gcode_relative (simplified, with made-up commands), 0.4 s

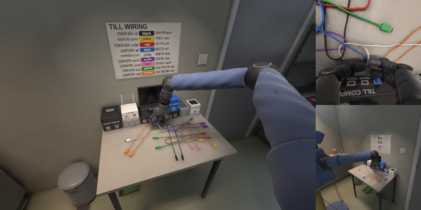R 856 -250 848, 15 16 -98, -4 99 16, 7, tips 0 -18 159, 15 9 161, -15 15 160. Base. Head -17 32. Camera 142 -33 1494, 81 -24 -54, -29 -96 0

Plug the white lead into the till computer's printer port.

G91 G1 X16.3 Y-0.8 Z-12.0 A0.4 B0.0 C-1.3 S0.0
M100 (thumb) 0.0 2.0 -0.9
M100 (index) 0.0 -2.0 -1.0
M100 (middle) 0.0 -2.1 -0.9
